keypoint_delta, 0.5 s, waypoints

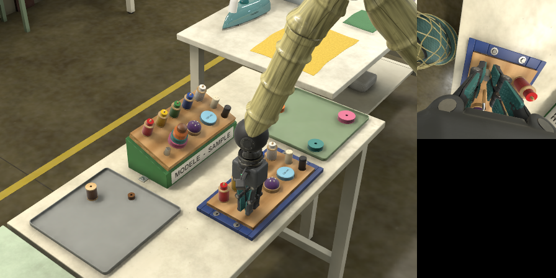R 106 1140 1238, 1 100 0, -78 0 63, 14. Base. Camera 1204, 0 60 80, 100 0 0

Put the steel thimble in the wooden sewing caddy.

R500514502491500506512500489 B500500500
